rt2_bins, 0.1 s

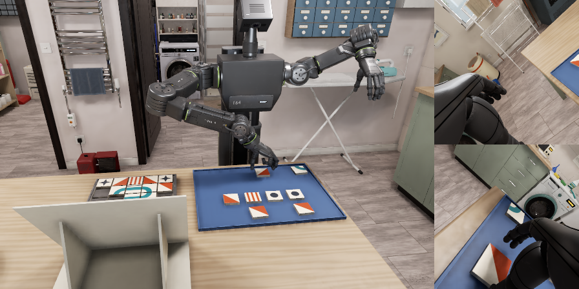R 387 -4 897, 0 0 -100, 4 100 0, 68, tips 12 -1 105, 20 80 106, 5 79 105, -8 34 56, -18 33 50. L 417 324 1187, 0 0 -100, -100 -1 0, 81, tips 13 10 103, 18 -89 104, 3 -90 105, -11 -90 102, -24 -88 86. Base. Camera 1355 -296 1475, -89 11 -44, 12 99 0

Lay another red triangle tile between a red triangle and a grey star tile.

0 128 129 122 128 128 128 59 128 132 128 128 124 128 128 122 128 128 128 128 128 128 128 128 128 128 128 128 128 0 128 128 128 128 128 128 128 128 128 128 128 128 128 128 128 128 128 128
